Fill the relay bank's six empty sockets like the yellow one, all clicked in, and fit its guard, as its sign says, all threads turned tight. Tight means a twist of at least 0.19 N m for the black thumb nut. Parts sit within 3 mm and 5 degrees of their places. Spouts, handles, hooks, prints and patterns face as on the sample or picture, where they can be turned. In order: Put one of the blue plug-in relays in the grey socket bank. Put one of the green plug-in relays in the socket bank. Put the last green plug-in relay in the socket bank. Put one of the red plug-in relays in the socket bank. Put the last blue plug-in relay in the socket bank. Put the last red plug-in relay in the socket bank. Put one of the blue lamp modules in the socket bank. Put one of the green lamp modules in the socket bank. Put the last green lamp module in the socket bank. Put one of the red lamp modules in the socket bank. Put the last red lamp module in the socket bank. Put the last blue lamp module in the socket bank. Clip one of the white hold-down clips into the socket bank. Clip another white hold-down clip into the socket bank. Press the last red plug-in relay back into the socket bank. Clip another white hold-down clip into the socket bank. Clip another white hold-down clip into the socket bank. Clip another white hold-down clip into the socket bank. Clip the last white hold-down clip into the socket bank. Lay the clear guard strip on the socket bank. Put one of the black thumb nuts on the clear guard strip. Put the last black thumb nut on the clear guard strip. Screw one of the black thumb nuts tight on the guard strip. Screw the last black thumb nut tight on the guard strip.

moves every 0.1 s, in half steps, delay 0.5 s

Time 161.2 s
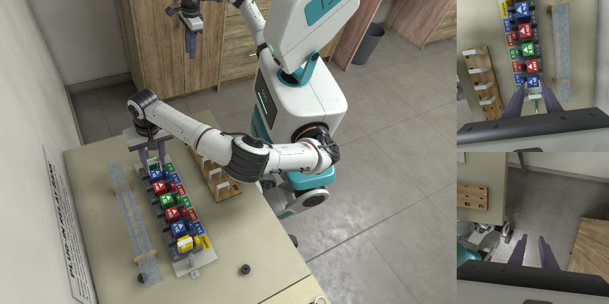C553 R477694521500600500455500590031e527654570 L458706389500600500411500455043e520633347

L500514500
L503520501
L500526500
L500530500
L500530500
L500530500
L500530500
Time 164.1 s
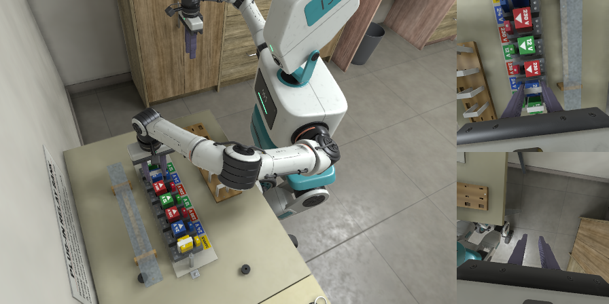C553 R477694521500600500455500590031e527654570 L458723389500600500411500454052e517639346

L502452504500500500506
L514444513
L531448529
L554464553
L574480575
L585496583e510468520
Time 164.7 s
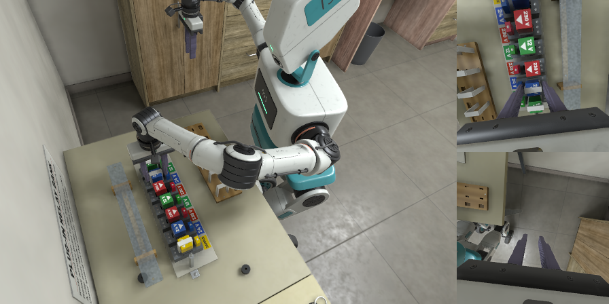C553 R477694520500600500455500589031e527654570 L458717390500600500411500454052e518637346

L586504582502502499500e506470526
L585512583e501474533
L581518580
L568532567
L549540547
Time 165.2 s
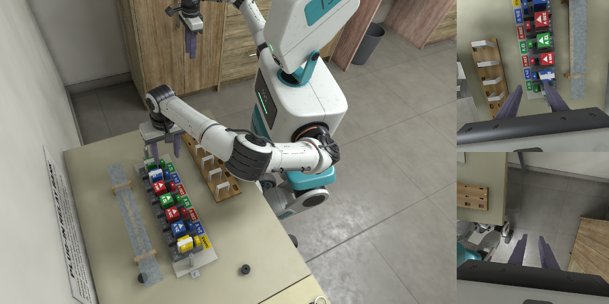C553 R477694521500600500455500590031e527654570 L471709403499600500411499454058e522628349

L525534523
L508522507
L500512500
hold
hold
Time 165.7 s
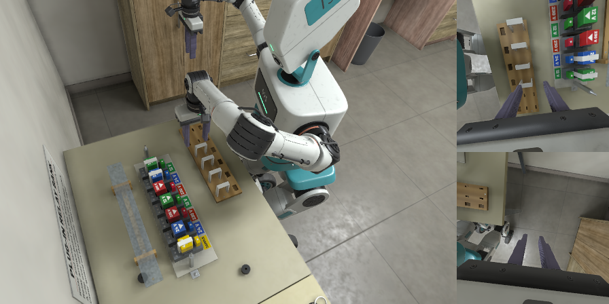C553 R477694521500600500455500590031e527653570 L492715423499600500411499454058e520624358

hold
L498522501
L498544501500498500500
L500546500
L500534500
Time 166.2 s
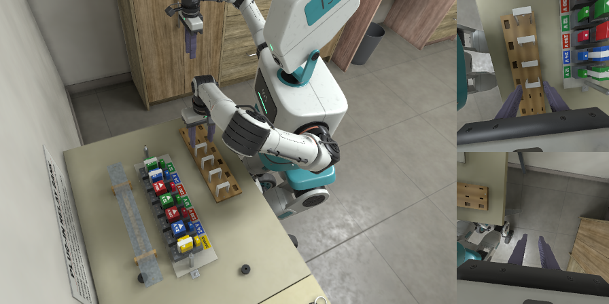C553 R477694521500600500455500589031e527654570 L494719425500600500411500454058e519625359

L500518500
hold
hold
L500500500500500500475
hold
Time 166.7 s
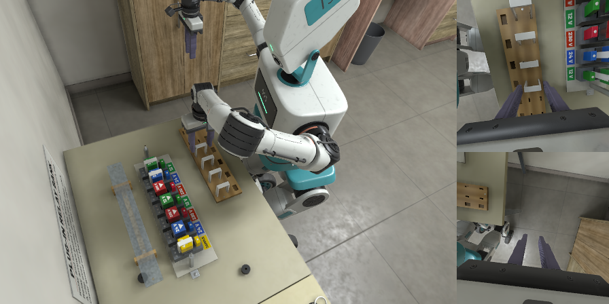C553 R477694521500600500455500590031e527654570 L494728425500600500411500454058e516629360

hold
hold
hold
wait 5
L500482500
L497464495e514482493
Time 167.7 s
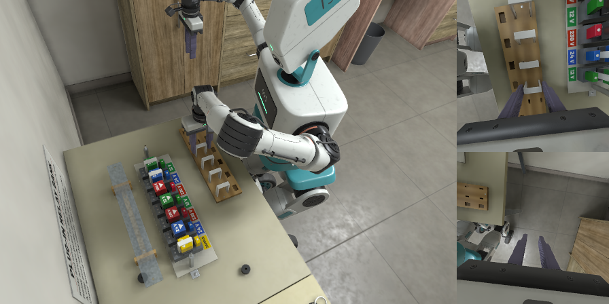C553 R477694521500600500455500590031e527654570 L494728425500600500411500454043e516629360

L485448474e523480475
L467438449e527488457
L451440426e529496443
L441446411
L437452402
L435456398497502499500
